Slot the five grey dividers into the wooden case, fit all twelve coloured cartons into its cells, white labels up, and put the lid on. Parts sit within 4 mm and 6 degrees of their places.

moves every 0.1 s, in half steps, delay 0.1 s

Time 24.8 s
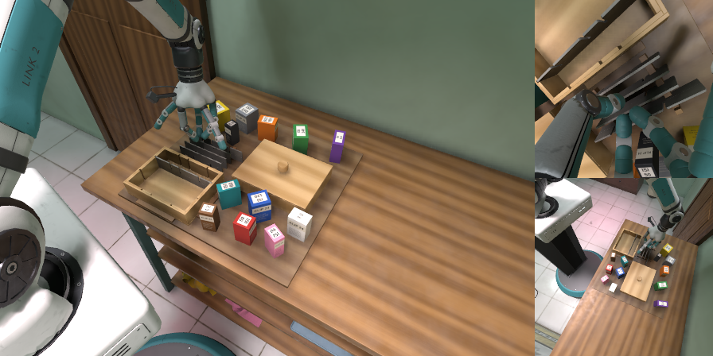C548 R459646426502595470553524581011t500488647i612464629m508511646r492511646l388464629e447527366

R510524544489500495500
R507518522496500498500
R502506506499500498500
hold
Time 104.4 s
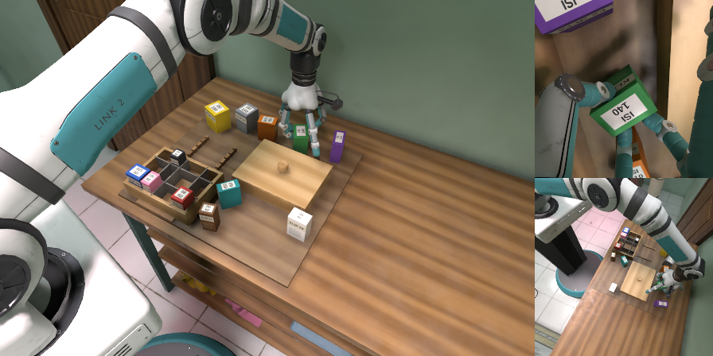C548 R527649431500600491400500500041t500472646i606466635m516524646r484523646l394466635e480539359

R486430490500504500500i494502505l506502504
R472418480500512500500i494502504l506502504
R443426461500530500500i497501502r503493497l506502504
R415444444500550500500l507502504
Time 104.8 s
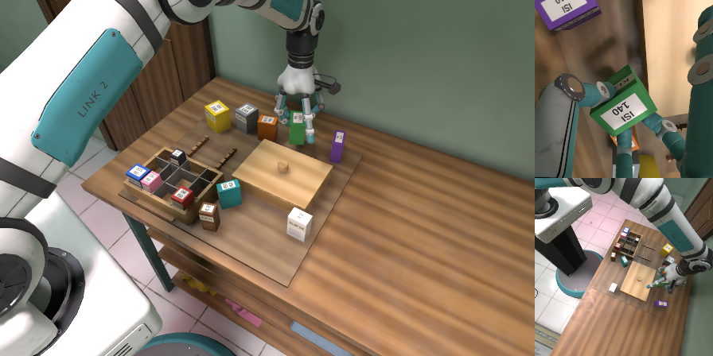C548 R517632425499600491401500517041t500472646i599468640m516524646r484523646l402468641e475523354

R399464435500566500500i497501502m498494497l506502504
R398480433498574501500
R405492436499578503500t500509496l503501502
R410496440499580503500m498494498r502493498l501501500
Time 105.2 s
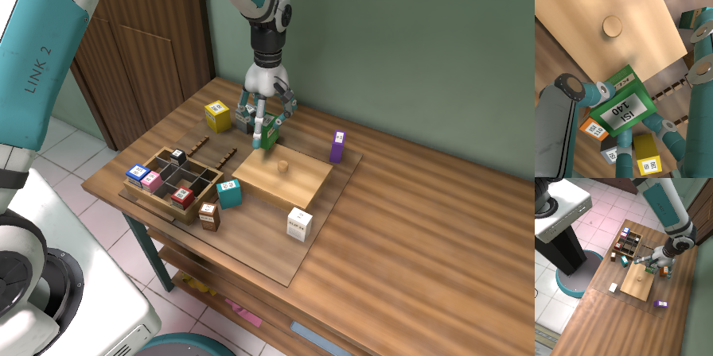C548 R498629413495600493421500561040t500472646i597469642m516523646r484523646l407470644e465505345

R411498442498580501500
R412498443498580501500
R414498442499580503500l502501501
R414498442499580503500
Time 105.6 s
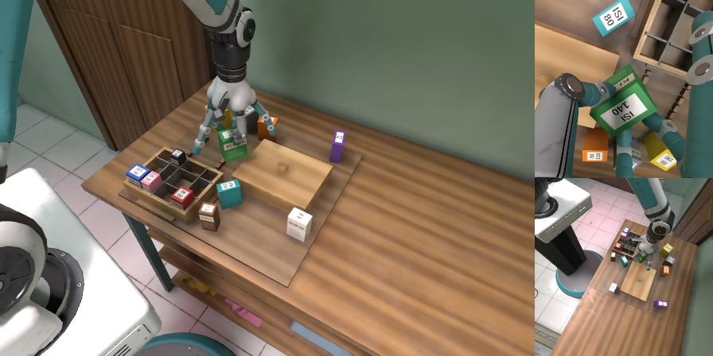C548 R479629401491600497470500595041t500472646i596469642m516523646r484523647l408470644e457494336

R409496438501580502500
R403496437500578500500
R402496436498572501500
R406498438499562503500
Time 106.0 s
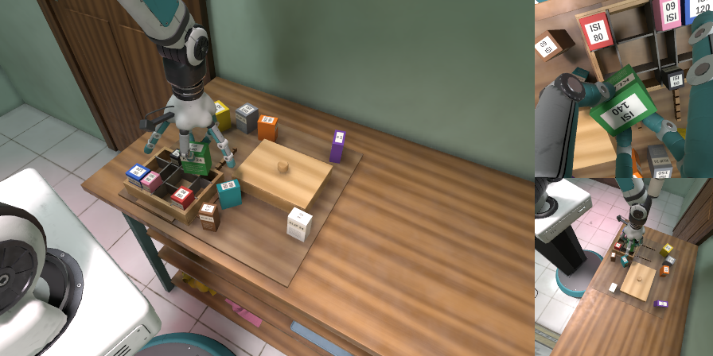C548 R458629389491600503527500596041t500472646i596469642m516523646r484523647l410471645e447486326

R422498448501546502500
R443498461501530502500
R471498478499514503500
R492498491
